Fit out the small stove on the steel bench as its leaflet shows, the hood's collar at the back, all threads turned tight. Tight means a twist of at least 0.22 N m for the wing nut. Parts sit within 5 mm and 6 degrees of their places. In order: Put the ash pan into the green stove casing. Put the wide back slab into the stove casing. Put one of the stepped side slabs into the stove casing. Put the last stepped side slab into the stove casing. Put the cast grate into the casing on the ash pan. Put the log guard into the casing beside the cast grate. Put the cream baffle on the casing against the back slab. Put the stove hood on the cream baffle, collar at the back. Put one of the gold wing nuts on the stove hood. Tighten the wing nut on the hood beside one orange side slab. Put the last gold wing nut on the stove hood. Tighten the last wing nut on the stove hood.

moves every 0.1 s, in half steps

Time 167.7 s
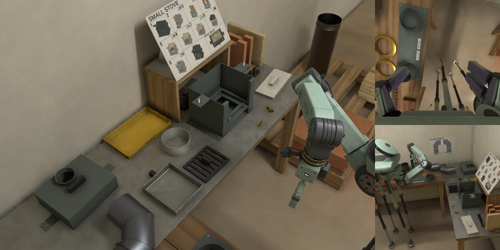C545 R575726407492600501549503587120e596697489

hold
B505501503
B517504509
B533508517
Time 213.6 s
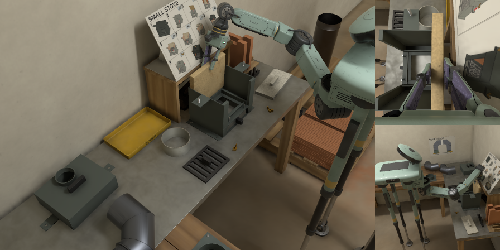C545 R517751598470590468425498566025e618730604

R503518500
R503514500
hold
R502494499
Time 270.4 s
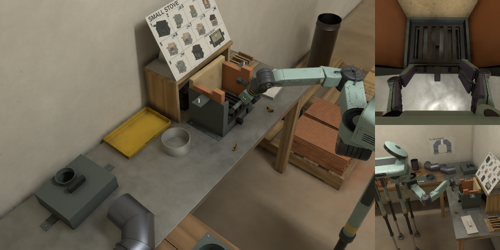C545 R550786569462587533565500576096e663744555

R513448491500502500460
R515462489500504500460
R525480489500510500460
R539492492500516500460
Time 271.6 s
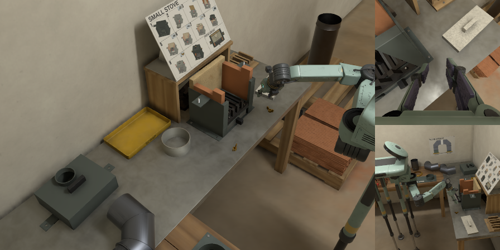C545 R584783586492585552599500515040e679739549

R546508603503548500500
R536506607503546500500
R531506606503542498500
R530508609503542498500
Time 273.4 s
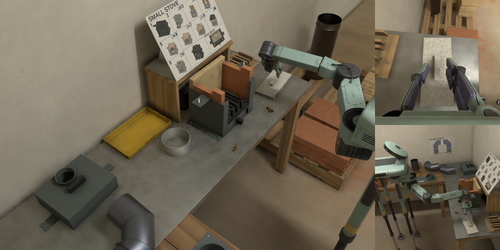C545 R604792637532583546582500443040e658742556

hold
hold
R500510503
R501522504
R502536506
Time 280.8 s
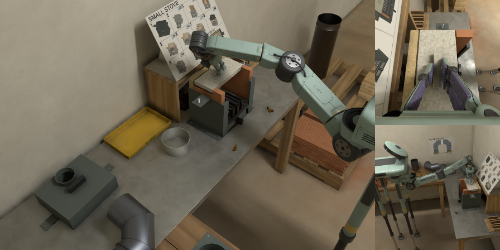C545 R528747586537583543576500435018e592712537

R500510500
hold
hold
R500502500500500500510
R500502500500500500509
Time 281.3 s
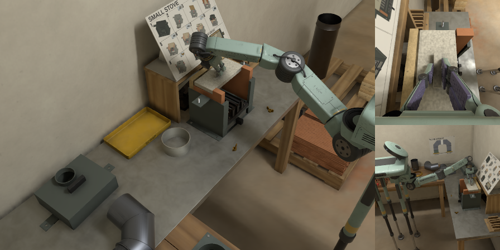C545 R528748586537583543576500435018e592713537

hold
hold
hold
hold
R499488498
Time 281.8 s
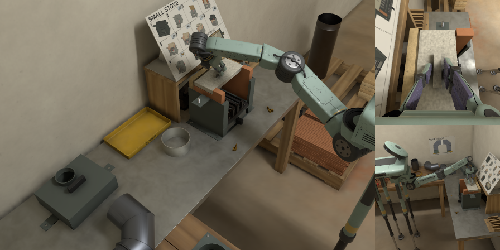C545 R528748586537583543576500435027e592713537

R498472497
R492450493
R490440490500498500494
R488450484500496500500
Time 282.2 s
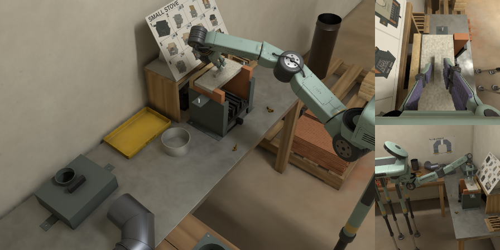C545 R527739585537583543576500435027e589709533

R487470482500490500500
R479492475500482500500e508482497
R472506466500474500500
R463514450500462500500
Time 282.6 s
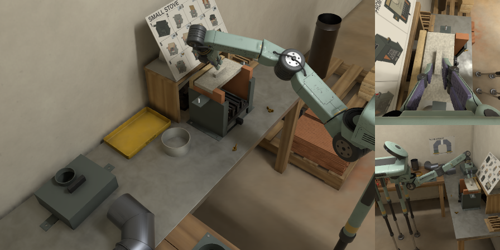C545 R523736580531583547583500445021e590706532

R456518436500452500500
R447524420500442500500
R442526411500436500500
R440528405498432501500
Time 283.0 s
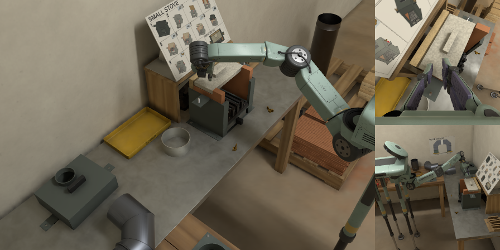C545 R512741564510582556598500483021e595704535

R442526404497432500500
R442528401497430500500e507514512
R444528400497430500500e497536520
R446528399498432501500e494542519
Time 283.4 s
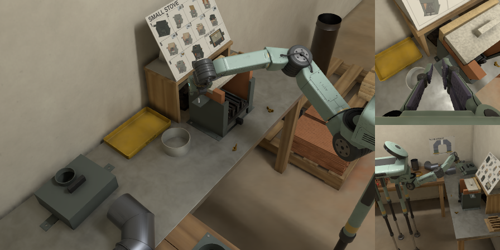C545 R500746543483583554595499532021e596707537

R446526399498432501500e491534511
R444526397498432501500
R446524399498432501500
R444524400498430501500
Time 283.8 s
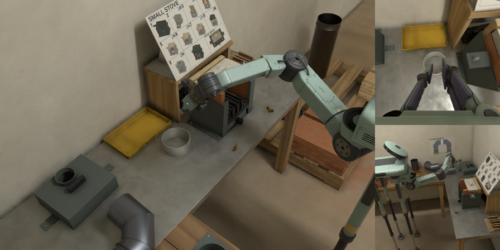C545 R488752522459583539569499573021e593713539

R443524398497430500500
R443522398499432498500
R444522400500432500500
R442522396498430501500
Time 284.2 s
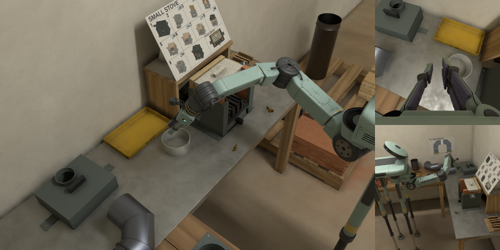C545 R477756500446583514525499597021e586720536

R442522401498430501500
R441522399498430501500
R443522398498430501500
R446522399498432501500
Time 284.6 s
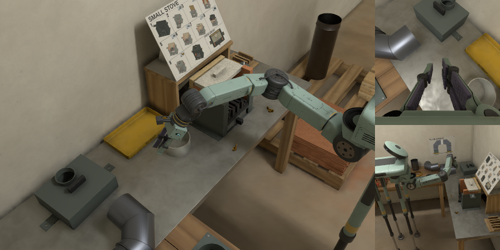C545 R465761479446583486475500597021e575728529

R446524399498432501500
R449526403498434501500
R457522415500442500500
R465518429500452500500
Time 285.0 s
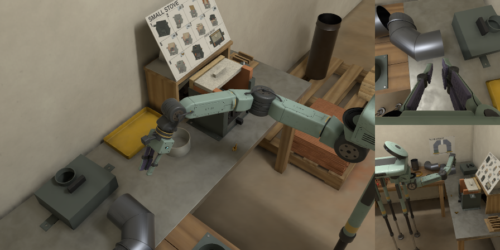C545 R454766459459583463433500575021e562736513

R471514444498464501500
R480512463498476501500
R489508478501486502500
R496502491501492502500
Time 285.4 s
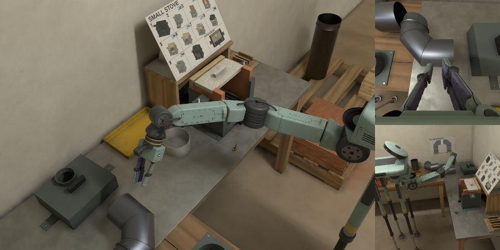C545 R450768450467583455420500560021e556737500

hold
R500500500
hold
B501500500
B506502500
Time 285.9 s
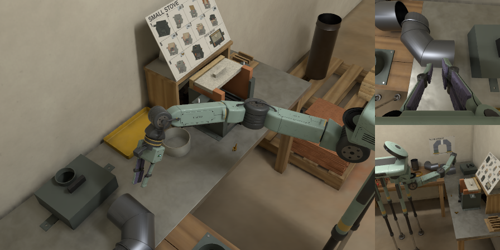C545 R450768449467583455419500559021e555737500

B516507500
B528512500
B539517500
B548521500
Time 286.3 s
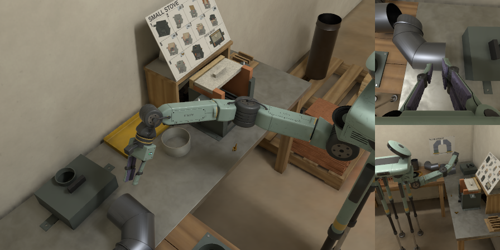C545 R439768453467583455419500559021e545737503

B555523500
B560525500
B562526500
B561526500
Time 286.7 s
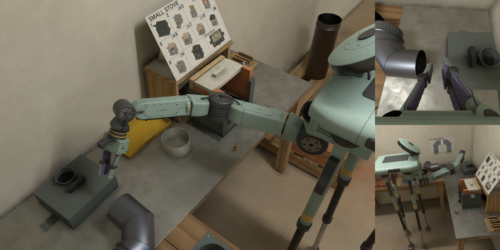C545 R414768461467583455419500559021e520737511

B559525500
B553523500
B546520500
B537516500
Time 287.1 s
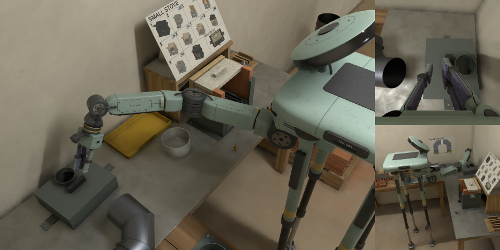C545 R391769468467583455419500559021e496737518

B526511500
B514506500
hold
hold
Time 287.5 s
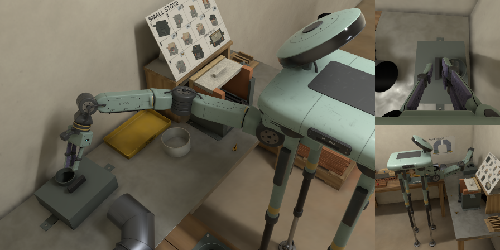C545 R383768470467583455419500559021e489737521

hold
hold
hold
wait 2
R498508501
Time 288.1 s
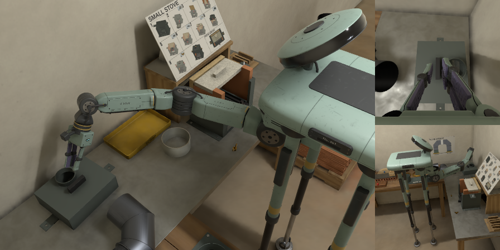C545 R383768470467583455419500559021e489737521

R498518501
R498534501
R500542500
R500538500
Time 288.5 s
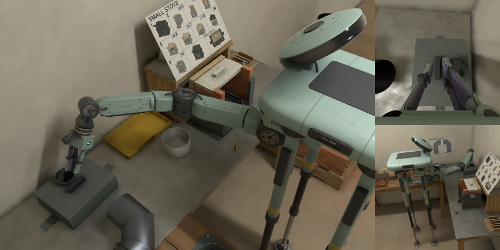C545 R383774470467583455419500559021e489740522

R500528500
hold
R501504502
hold
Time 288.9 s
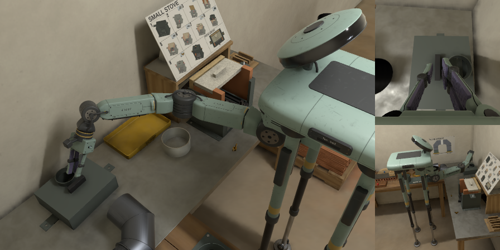C545 R383778470467583455419500559021e489742522

hold
R499510498
R498522497
R496536495
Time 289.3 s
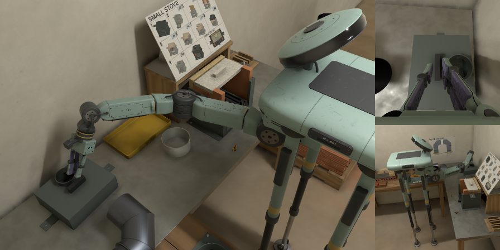C545 R383780470467583455419500559021e489743522

R495542494500502500500
R494540492
R495538494
R496532495
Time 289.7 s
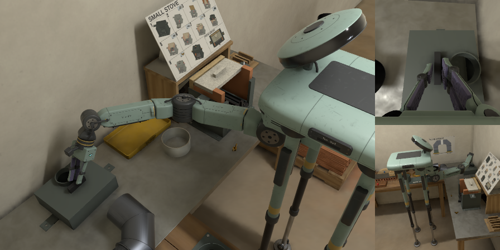C545 R382788469467583455420500560021e489747521

R496522495
R498512497
hold
hold
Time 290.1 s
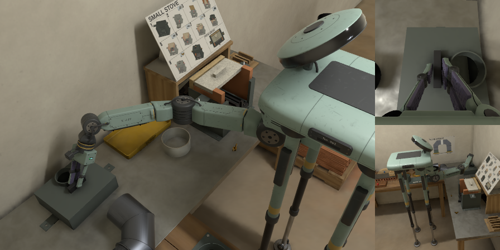C545 R381792468467583455420500560021e488749520

R500500500500500500487
hold
hold
hold
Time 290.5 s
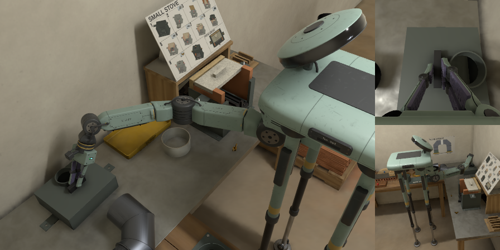C545 R381792468467583455420500559016e488749520

hold
hold
hold
hold
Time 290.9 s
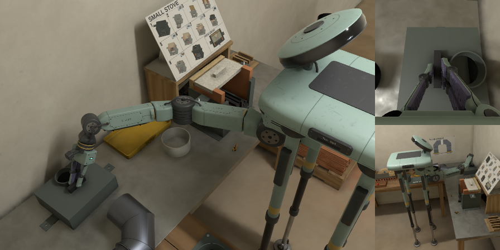C545 R381792468467583455420500559016e488749520

hold
hold
R500486500
R500470500
R500438500
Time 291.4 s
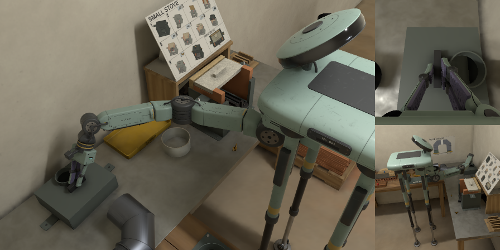C545 R381790469468584455420501560016e488748520

R501404502
R510384507
R520376520
R526374526
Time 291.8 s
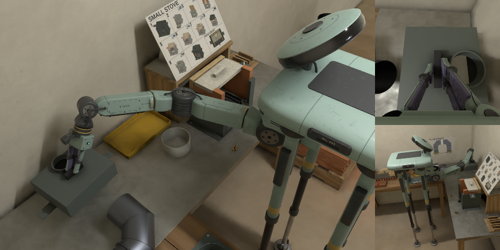C545 R384769471468584456420501560016e489738521

R529376526
R532378524
R532380526
R532382526
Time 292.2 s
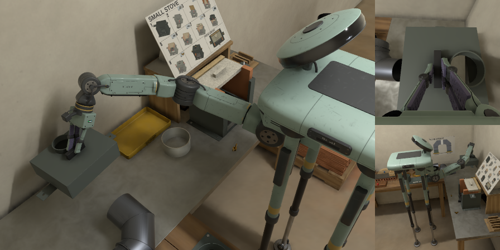C545 R390746476468584455420501559016e492727524

R530380528
R532380526
R534380527
R536384528
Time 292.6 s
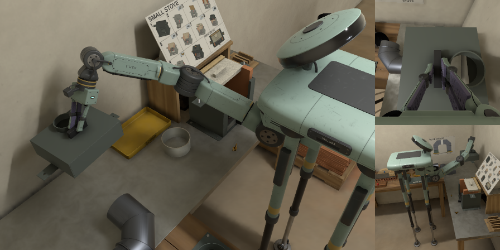C545 R396724482468584455420501559016e495715524

R536388528
R533406525
R531426522
R524456519500502503500
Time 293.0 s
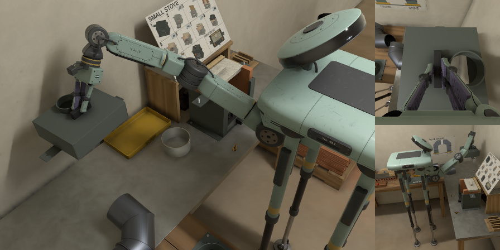C545 R403708487468583455420501560016e499705522

R521484515500502503500
R518514511
R520534510
R521538509498500501500
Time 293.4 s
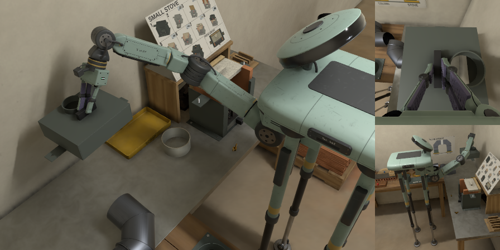C545 R406714489466583456421500561016e502708531

R521528509
R517512517
R511504529
R504506546
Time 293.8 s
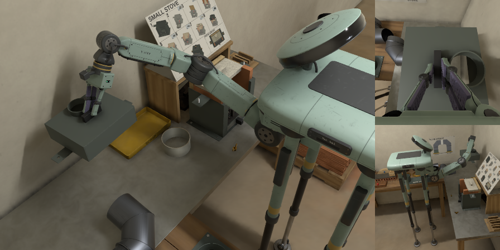C545 R408719493467583455420501560016e505713538

R499514560500502503500
R497514557
R500504540
R500494517
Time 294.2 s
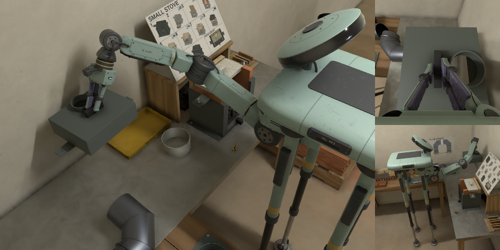C545 R408723503466583455421501561016e507716543

hold
hold
hold
R506488501
hold
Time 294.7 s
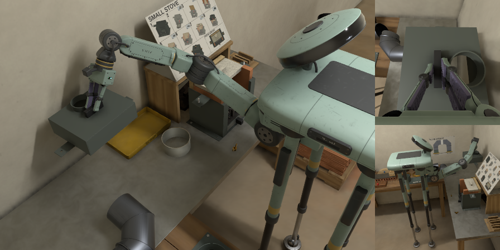C545 R407723503466583456421501561016e506716542

B498498500
B494494500
B489488500
B483481500
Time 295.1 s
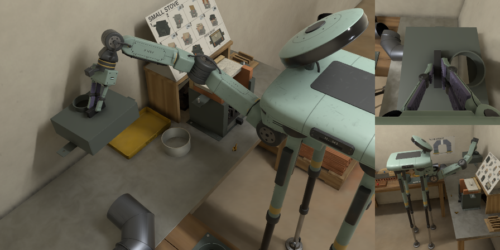C545 R410723503466583456421501561016e510716543

B478475500
B473470500
B469465499
B466461499
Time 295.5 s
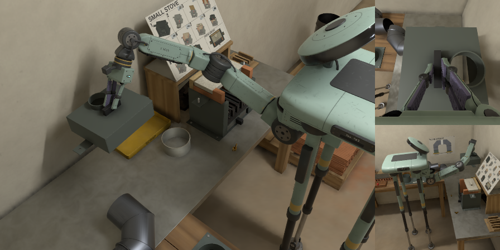C545 R426723505466583456421501561016e526716545

B464459500
B463459500
B462457500
B464458499
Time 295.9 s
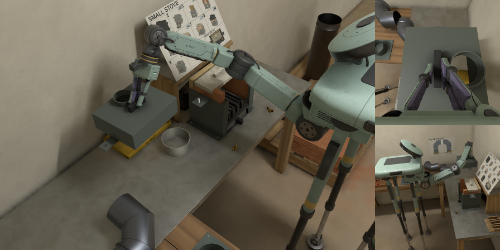C545 R450723509466583456421501561016e549716549

B464459499
B467463500
B470467500
B474471500
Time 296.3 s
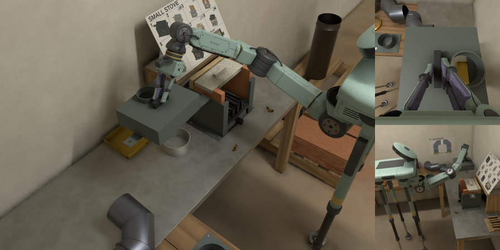C545 R471723512466583456421501561016e570716552

B479476500
B484482500
B489488500
hold
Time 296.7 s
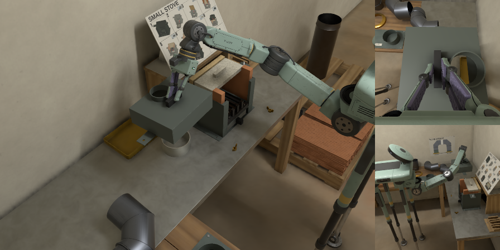C545 R482723514466583456421501561016e581716553

hold
hold
hold
hold
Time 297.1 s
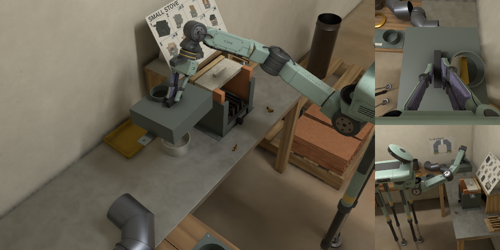C545 R482723513466583456421501561016e581716553

R510486510
R518484521
R534478542
R547472560
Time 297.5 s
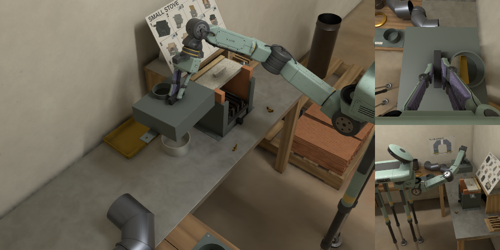C545 R485722517466583456421501561016e584716556

R559472573501502502500
R565472579
R569476583498502501500
R568476586498502501500
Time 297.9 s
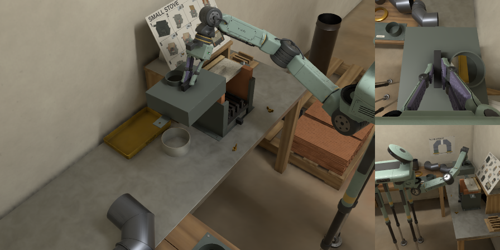C545 R497719534466583456422500562016e595716567

R566482583
R569482583
R570486585500502503500
R568488586
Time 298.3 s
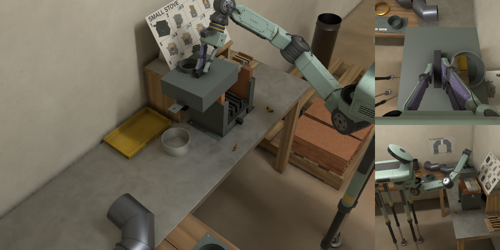C545 R511717551465583456422500563016e607718575

R566492583
R568496582501502502500
R569502583
R568510582e567506523
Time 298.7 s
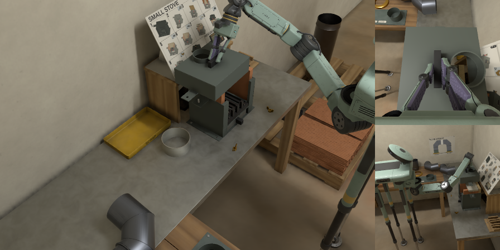C545 R525719568464583458423499564016e619720581

R558514572498502501500e560504518
R549514560e548510514
R536508543e532510509
R526504528501502502500e522508506
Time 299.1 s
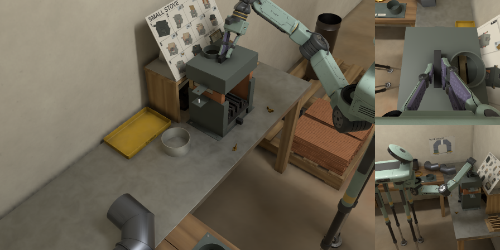C545 R535723581464583457424500565016e629723585

R511496512e510502503
Re503498500
hold
hold
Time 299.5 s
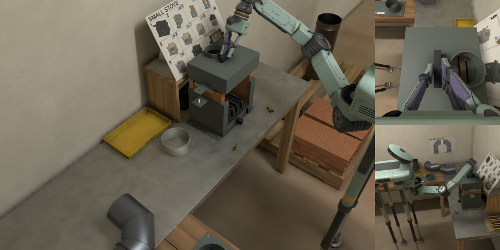C545 R536724583464583458424500565016e630723585

hold
hold
R504488499
R504486499
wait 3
